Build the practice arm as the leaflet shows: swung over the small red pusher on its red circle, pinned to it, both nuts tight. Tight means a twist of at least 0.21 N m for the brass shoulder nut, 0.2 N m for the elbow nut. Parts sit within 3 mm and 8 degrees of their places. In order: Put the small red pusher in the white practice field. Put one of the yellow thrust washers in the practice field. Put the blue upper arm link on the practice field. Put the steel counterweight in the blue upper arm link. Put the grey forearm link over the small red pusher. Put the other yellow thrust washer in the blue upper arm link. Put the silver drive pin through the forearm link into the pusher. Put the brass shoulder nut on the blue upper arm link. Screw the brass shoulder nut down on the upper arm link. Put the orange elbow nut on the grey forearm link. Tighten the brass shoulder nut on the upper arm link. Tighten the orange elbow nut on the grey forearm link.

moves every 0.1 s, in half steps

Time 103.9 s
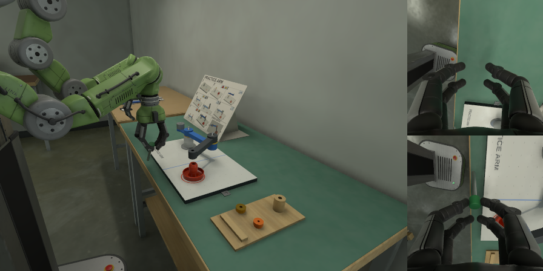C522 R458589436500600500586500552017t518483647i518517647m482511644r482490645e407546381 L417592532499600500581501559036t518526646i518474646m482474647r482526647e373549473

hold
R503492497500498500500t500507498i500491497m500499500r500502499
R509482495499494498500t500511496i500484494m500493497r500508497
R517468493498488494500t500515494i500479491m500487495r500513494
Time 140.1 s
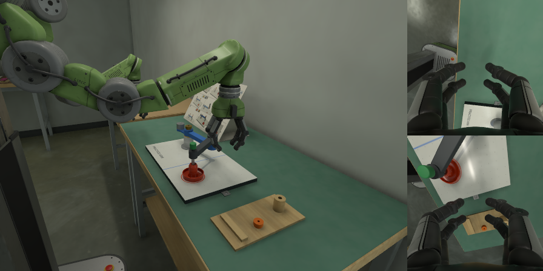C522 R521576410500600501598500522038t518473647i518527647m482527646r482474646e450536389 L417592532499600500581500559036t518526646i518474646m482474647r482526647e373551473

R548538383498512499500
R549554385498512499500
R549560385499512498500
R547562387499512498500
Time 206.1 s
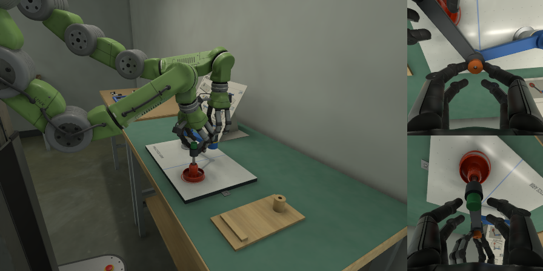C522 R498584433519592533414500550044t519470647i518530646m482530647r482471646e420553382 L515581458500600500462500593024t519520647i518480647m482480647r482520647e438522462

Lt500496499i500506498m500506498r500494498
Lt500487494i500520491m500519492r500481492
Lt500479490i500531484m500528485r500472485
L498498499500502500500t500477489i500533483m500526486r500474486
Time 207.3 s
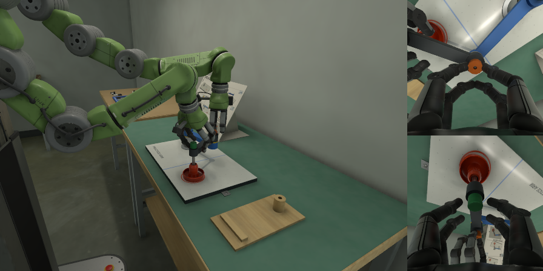C522 R498584433519592533414500550044t519470647i518530646m482530647r482471646e420553382 L516581455500600500522500598019t518517646i518482646m482495641r482505641e438522461

L494496493500550500500
L494496493500546500500
L495496497500530500500
L496496499
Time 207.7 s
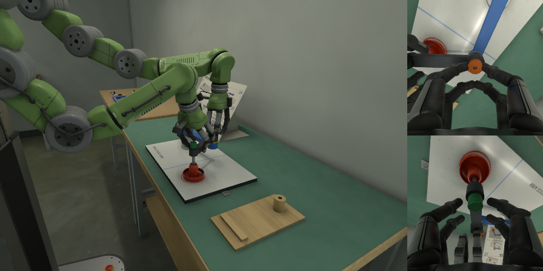C522 R498584433519592533414500550044t519470647i518530646m482530647r482471646e420553382 L515581454500600500551500586019t518517646i518482646m482495641r482505641e438522460

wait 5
L497496503
hold
hold
L496496499500518500500
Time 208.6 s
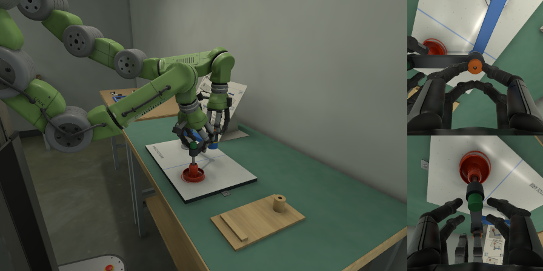C522 R498584433519592533414500550044t519470647i518530646m482530647r482471646e420553382 L515581454500600500551500586019t518517646i518482646m482495641r482505641e438522460

L493496498500536500500
L491496496500544500500
L491496496500544500500
L491496496500544500500
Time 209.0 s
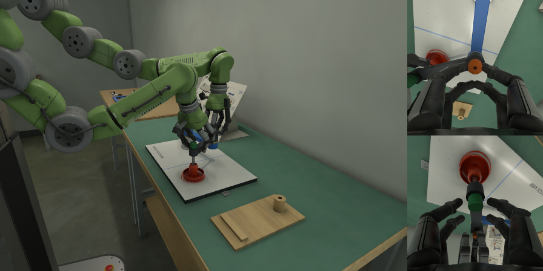C522 R498584433519592533414500550044t519470647i518530646m482530647r482471646e420553382 L514581453500600500574500568019t518517646i518482646m482495641r482505641e437522460

L491496498500542500500
L494496500500526500500
hold
hold
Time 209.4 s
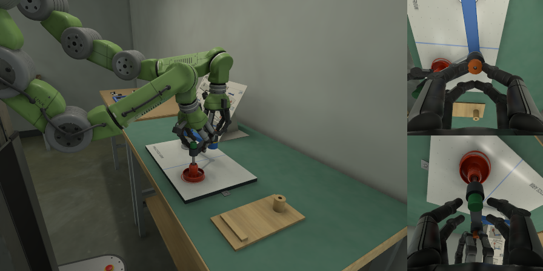C522 R498584433519592533414500550044t519470647i518530646m482530647r482471646e420553382 L513581453500600500585500552019t518517646i518482646m482495641r482505641e436523460

L494496502500518500500i499535481
L492496500500538500500i499535481
L489496499502544499500i499535481
L489496499502544499500i499535480
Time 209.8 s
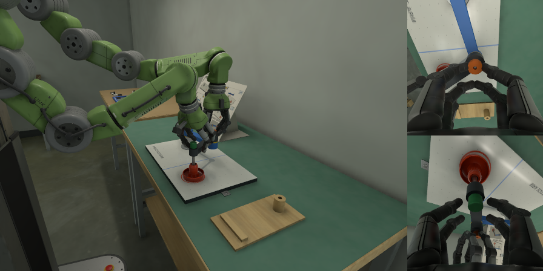C522 R498584433519592533414500550044t519470647i518530646m482530647r482471646e420553382 L513581452500600500594500533019t518517646i518482646m482495641r482505641e435523460

L490496501500544500500i499535481
L490496501500542500500t501476488i499535481
L492494502500526500500i498535481
Li498535481
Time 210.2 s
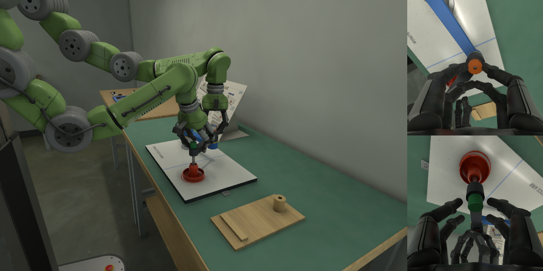C522 R498584433519592533414500550044t519470647i518530646m482530647r482471646e420553382 L511581452500600500600500506019t519517646i518482646m482495641r482505641e434524459

L497496503i498535481
Li498535481
L497496503500504500500i498535481
L493496504500522500500i498535481
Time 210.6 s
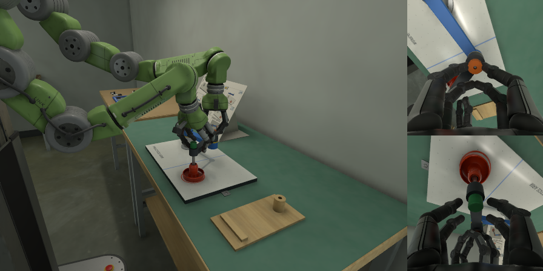C522 R498584433519592533414500550044t519470647i518530646m482530647r482471646e420553382 L511581452500600499600500504019t519517646i518482646m482495641r482505641e434524460

L488496503502542499500i498535481
L488496503502554499500t499476488i499535481
L489496505500554500500i499535481
L491494505500534500500i499535481
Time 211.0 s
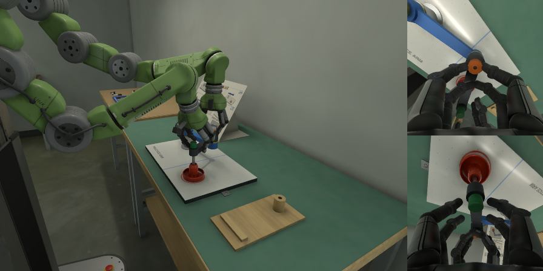C522 R498584433519592533414500550044t519470647i518530646m482530647r482471646e420553382 L510581452500600500595500470019t519517646i518482646m482495641r482505641e433525460

Li499535481
L497496503i499535481
Li499535481
L497496503500504500500i498535481
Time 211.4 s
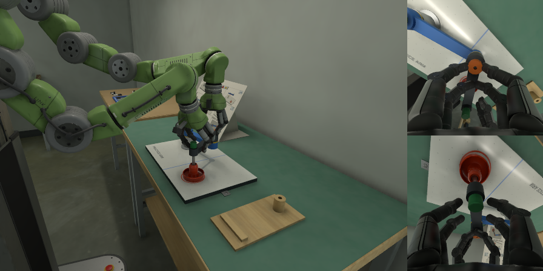C522 R498584433519592533414500550044t519470647i518530646m482530647r482471646e420553382 L509581452500600500593500464018t518517646i518483646m482495641r482505641e432525460

L493496504500522500500i498535481
L491496505500544500500i498535481
L490496507502554499500i498535481
L490494507501552498500i498535481
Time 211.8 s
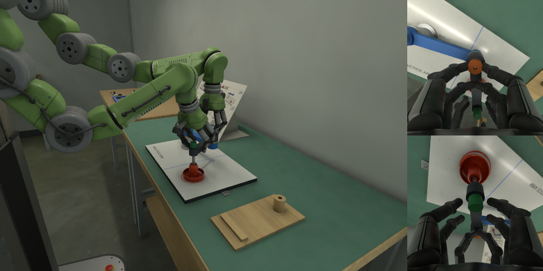C522 R498584433519592533414500550044t519470647i518530646m482530647r482471646e420553382 L508581453499600500581500441018t518517646i518483646m482495641r482505641e432525460

L493496506499532498500i498535481
L495496504500512500500i498535481
L497494503i498535481
Li498535481
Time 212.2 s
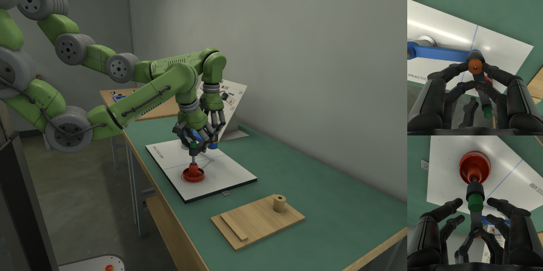C522 R498584433519592533414500550044t519470647i518530646m482530647r482471646e420553382 L508581453500600500571500429018t518517646i518483646m482495641r482505641e431525460

L497496503500502500500i498535481
L495496505500520500500i498535481
L493494506500536500500i498535481
L493496506499528498500i498535481
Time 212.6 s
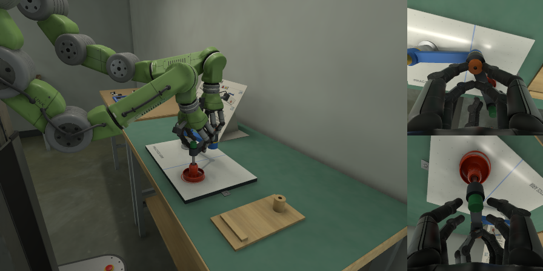C522 R498584433519592533414500550044t519470647i518530646m482530647r482471646e420553382 L507581454499600500560500420018t518517646i518483646m482495641r482505641e431525460

Li498535481
Li498535481
Li498535481
L497496503502502499500i498535481
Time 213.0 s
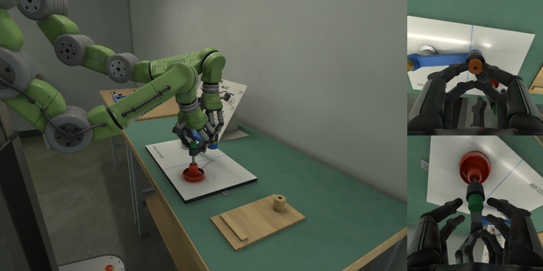C522 R498584433519592533414500550044t519470647i518530646m482530647r482471646e420553382 L507581454500600499556500417018t518517646i518483646m482495641r482505641e430525461

L497494503502514499500i498535481e502502501
L495494505500526500500i497534481
L495496505500520500500i497535481
Li497535481
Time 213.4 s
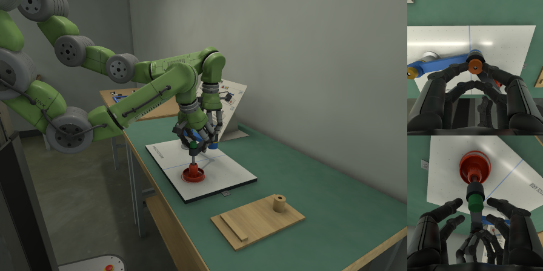C522 R498584433519592533414500550044t519470647i518530646m482530647r482471646e420554382 L507581454499600500545500411018t518517646i518483646m482495641r482505641e430526461

Li497535481
Lt501476488i497535481
Li497535481
L497496503499502498500i497535481
L497496505499516498500i497535481
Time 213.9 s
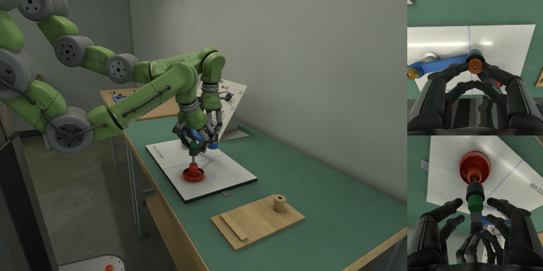C522 R498584433519592533414500550044t519470647i518530646m482530647r482471646e420554382 L507581454500600500543500410018t519517646i518483646m482495641r482505641e430526461

L495496505500528500500i497535481
L495496505502520499500i497535481
Lt499476488i497535481
Li497534481
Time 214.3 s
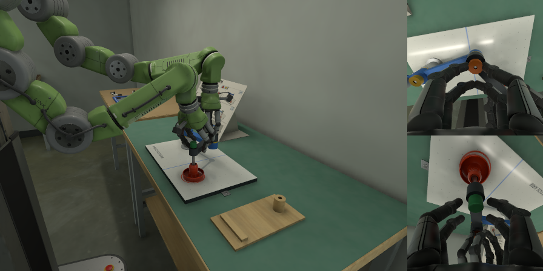C522 R498584433519592533414500550044t519470647i518530646m482530647r482471646e420554382 L507581455500600500532500405018t519517646i518483646m482495641r482505641e430526461

Li497534481
L497496503500504500500i497534481
L497496505500522500500i497534481
L496496507499538498500i497534481
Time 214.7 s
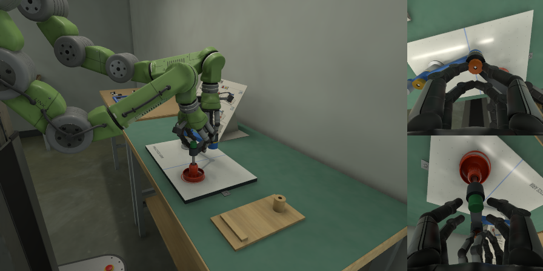C522 R498584433519592533414500550044t519470647i518530646m482530647r482471646e420554382 L507581456499600500521500402018t519517646i518483646m482495641r482505641e430525461

L496496507499530498500i497535481
Li497534481
Li497534481
Li497534481
L496494501500502500500i497534481
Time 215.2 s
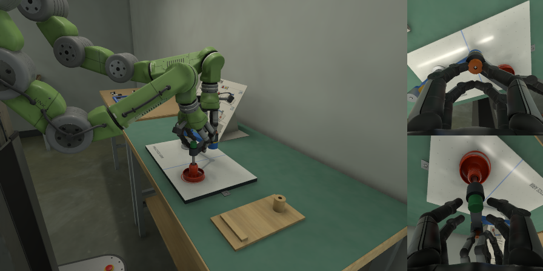C522 R498584433519592533414500550044t519470647i518530646m482530647r482471646e420554382 L506581456500600500512500401018t519517646i518483646m482495641r482505641e429525462

L497494503500514500500i497534481
L498496507500526500500i497534481
L497496505499520498500i497534481
Li497534481
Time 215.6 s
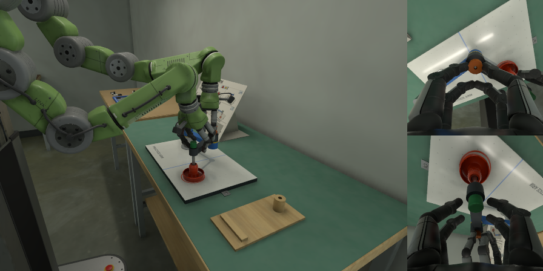C522 R498584433519592533414500550044t519470647i518530646m482530647r482471646e420554382 L506581457499600500499500400018t519517646i518483646m482495641r482505641e429525462

Li497534481
Li497534481
L499494502500504500500i497534481
L497494505502518499500i497534481
L498496507502532499500i497534481
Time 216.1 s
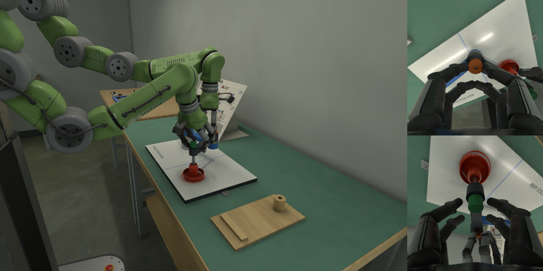C522 R498584433519592533414500550044t519470647i518530646m482530647r482471646e420554382 L506581457499600500493500400018t519517646i518483646m482495641r482505641e429525462

L497496505499524498500i497534481
Li497534481
Li497534481
Li497534481
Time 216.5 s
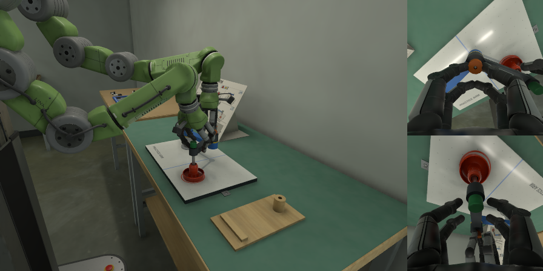C522 R498584433519592533414500550044t519470647i518530646m482530647r482471646e420554382 L506581457500600500482500402018t519517646i518483646m482495641r482505641e429524462

L499494502500504500500i497534481
L499494504500516500500i497534481
L498496507500526500500i497534481
L497496505499520498500i497534481
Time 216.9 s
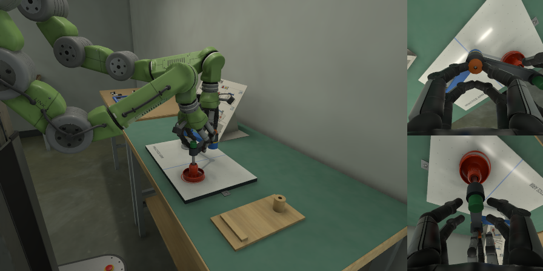C522 R498584433519592533414500550044t519470647i518530646m482530647r482471646e420554382 L507581458499600500470500405018t519517646i518483646m482495641r482505641e430524462

Li497534481
Li497534481
Li497534481
L499494502500504500500i497534481
L499494504500516500500i497534481
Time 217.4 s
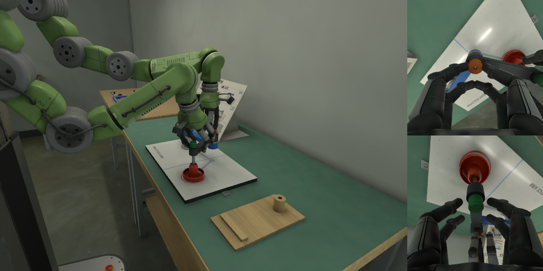C522 R498584433519592533414500550044t519470647i518530646m482530647r482471646e420554382 L507581458499600500468500405018t519517646i518483646m482495641r482505641e430524462

L499496504500526500500i497534481
L499496504499520498500i497534481
L497494503499510498500i497534481
Li497534481
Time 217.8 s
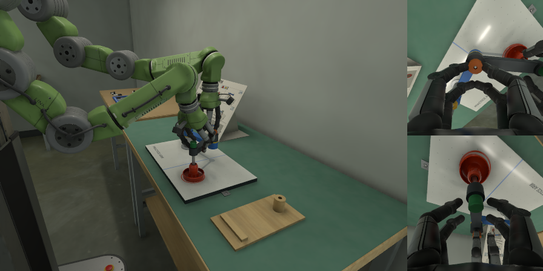C522 R498584433519592533414500550044t519470647i518530646m482530647r482471646e420554382 L507581459500600500456500410018t519517646i518483646m482495641r482505641e430523463

L498496501i497534481
Li497534481
Li497534481
L496496501500502500500i497534481
L499496502500516500500i497534481
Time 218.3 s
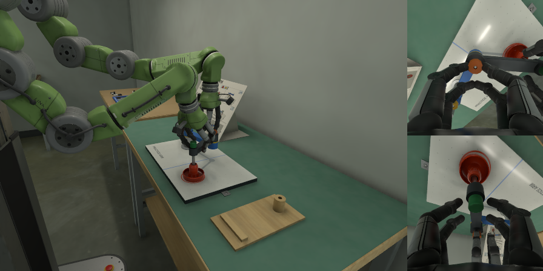C522 R498584433519592533414500550044t519470647i518530646m482530647r482471646e420554382 L507581459499600500454500411018t519517646i518483646m482495641r482505641e430523463

L499494504499528498500i497534481
L499494504499522498500i497535481
Li497535481
Li497534481
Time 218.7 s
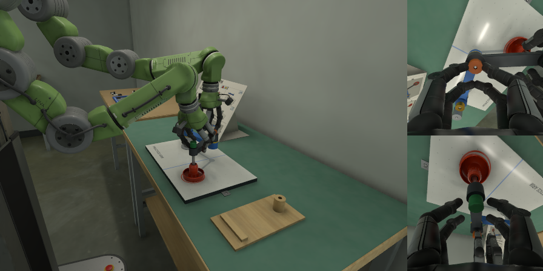C522 R498584433519592533414500550044t519470647i518530646m482530647r482471646e420554382 L507581459500600500443500418018t519517646i518483646m482495641r482505641e430522463

Li497534481
Li497534481
Li497534481
Li497534481
Li497534481
L498494501i497534481
Li497534481
Li497534481
Li497534481
L498494501500498500500t500487495i498519493m500511495r500489495
L498494501500494500500t500499500i500501500m500501500r500499500
L498494501499494498500t500501500i500499500m500499500r500501500
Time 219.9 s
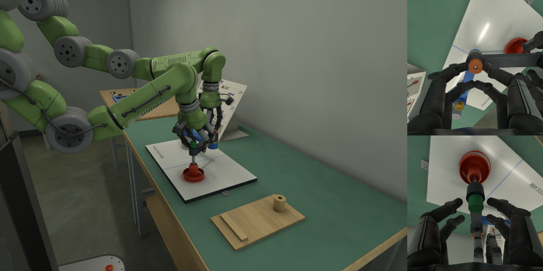C522 R498584433519592533414500550044t519470647i518530646m482530647r482471646e420554382 L507581459499600500445500416021t519519647i518482647m482493642r482506642e430522463

Lt500501500i500499500m500499500r500501500
L496498501t500501499i500498499m500498499r500502499
Lt500501499i500497499
Lt500505499i500495500m500490502r500511502
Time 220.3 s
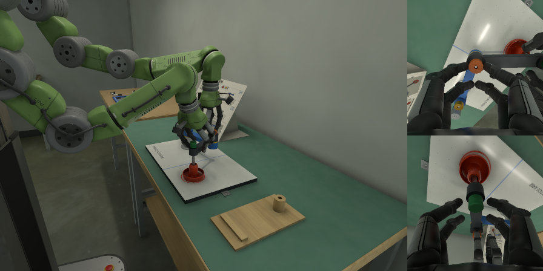C522 R498584433519592533414500550044t519470647i518530646m482530647r482471646e420554382 L507580459500600500446500416026t519521646i518479646m482491641r482508641e430522463

Lt500506500m500487504r500514504
L495500497500486500500t500504501m500487505r500514505
L494498493500460500500t500500501i500498501m500491503r500509503
L493498490500432500500
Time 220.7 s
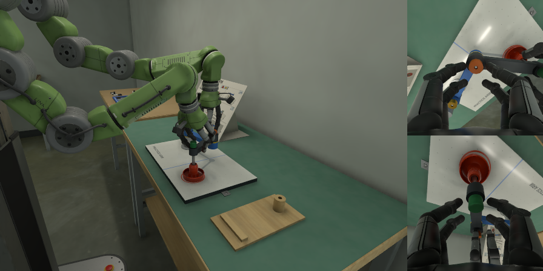C522 R498584433519592533414500550044t519470647i518530646m482530647r482471646e420554382 L507580458500600500464500407034t519526647i518476647m482477646r482523646e430523463

L492500488500410500500i500499500r500503500
L496500485500398500500m500498501
L500498484500394500500
L502496485500394500500
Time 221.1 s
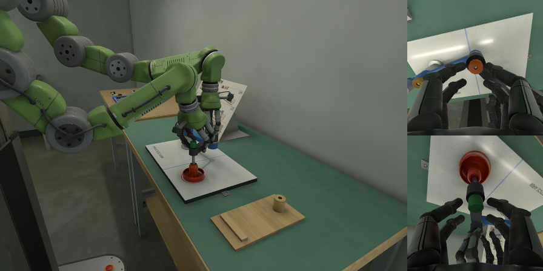C522 R498584433519592533414500550044t519470647i518530646m482530647r482471646e420554382 L507581455500600500537500407034t519525647i518475646m482475647r482525646e430525461

L504498486500392500500
L509498487500392500500
L511498489500392500500
L512496492499394498500r500500501
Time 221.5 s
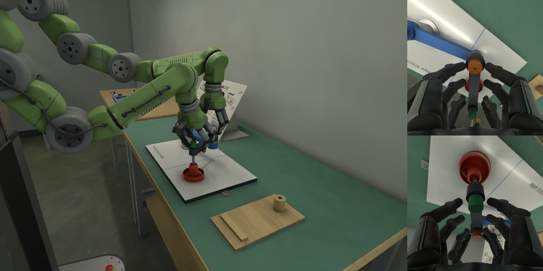C522 R498584433519592533414500550044t519470647i518530646m482530647r482471646e420554382 L509581452499600500592501461034t519525647i518475646m482475647r482525646e433525460

L512498497499394498500
L513498501500392500500
L513498503500392500500
L514496506500394500500
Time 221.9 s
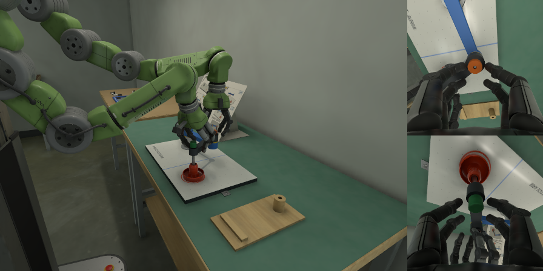C522 R498584433519592533414500550044t519470647i518530646m482530647r482471646e420554382 L513581452500600500593501538034t519525647i518475646m482475647r482525647e436523459

L511498509500394500500
L507498510499402498500
L505498511501418498500
L502496508500446500500
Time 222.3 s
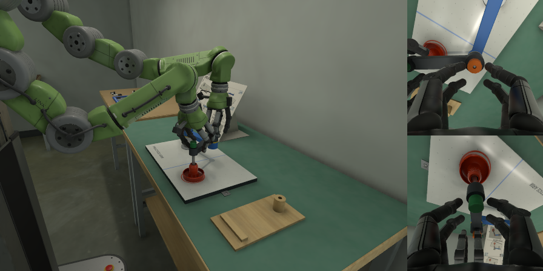C522 R498584433519592533414500550044t519470647i518530646m482530647r482471646e420554382 L515580454500600500550500587034t519525647i518475646m482475647r482525647e438522460

L499498502500476500500
hold
hold
hold
L496498501
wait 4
L496500499
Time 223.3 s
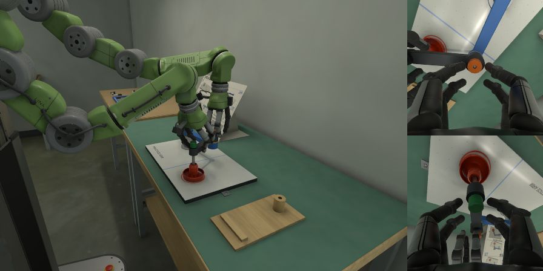C522 R498584433519592533414500550044t519470647i518530646m482530647r482471646e420554382 L515581455500600500545500589034t519525647i518475646m482475647r482525647e438522460

hold
L496500501
hold
hold
L496498499500512500500
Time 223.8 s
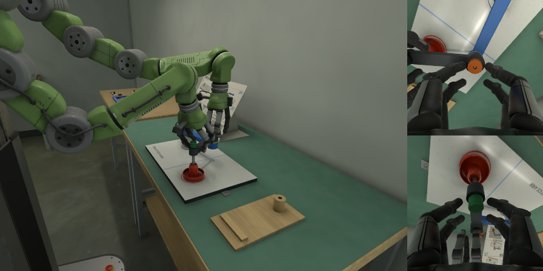C522 R498584433519592533414500550044t519470647i518530646m482530647r482471646e420554382 L515581455500600500545500589034t519525647i518475646m482475647r482525647e438522460

L493498498500524500500t500497500i500502500m500504500r500496500
L493498498500520500500t500495500i500505500m500506500r500494500
L496498499t500495500r500494500
Lt500495500i500505500m500506500r500494500
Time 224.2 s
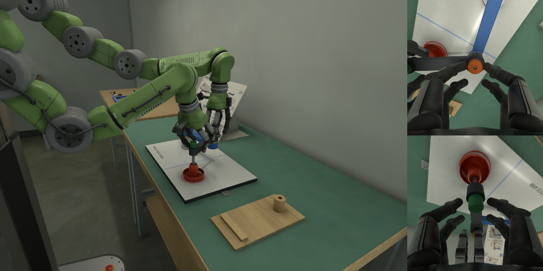C522 R498584433519592533414500550044t519470647i518530646m482530647r482471646e420554382 L515581454500600500556500583026t519520647i518479646m482480647r482520647e438522460

Lt500496500i500505500
Lt500499500i500501500m500502499r500498499
Lt500491497i500512496m500512495r500488495
Lt500484493i500522490m500521490r500478490
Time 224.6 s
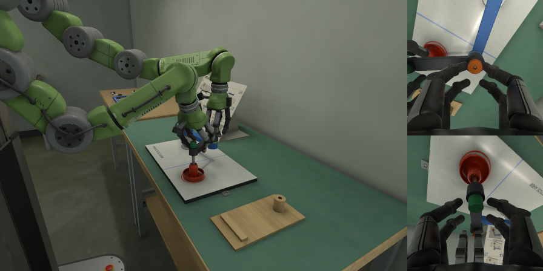C522 R498584433519592533414500550044t519470647i518530646m482530647r482471646e420554382 L515581454500600500556500583022t519518647i518481647m482485646r482515646e438522460

L496498499500502500500t500480490i500528486m500525487r500474487
L495498497500514500500t500476487i500535481m500524485r500476485
L493498498500528500500m500522487
L493496496500534500500t499474487i500537480m500524486r500476486
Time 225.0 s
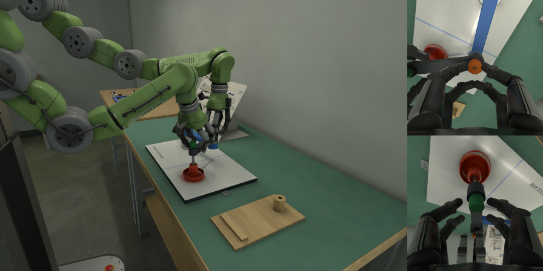C522 R498584433519593533414500550044t519470647i518530646m482530647r482471646e420554382 L515581454500600500564500577019t519516646i518482646m482494641r482505641e437522460

L493496496500532500500r500476486
L493496498500522500500m500524486
Lr500476485
hold
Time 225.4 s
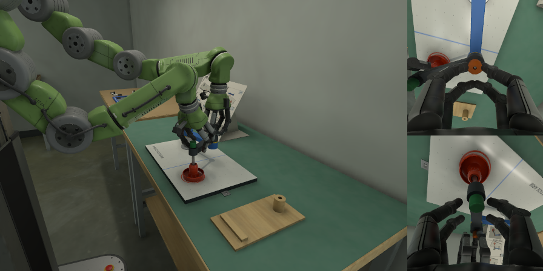C522 R498584433519592533414500550044t519470647i518530646m482530647r482471646e420554382 L514581453500600500575500566018t518516646i518482646m482495642r482504642e437523460

hold
L494496500500514500500
L493496498500528500500t500475488i500536481r500477486
L493498498500522500500
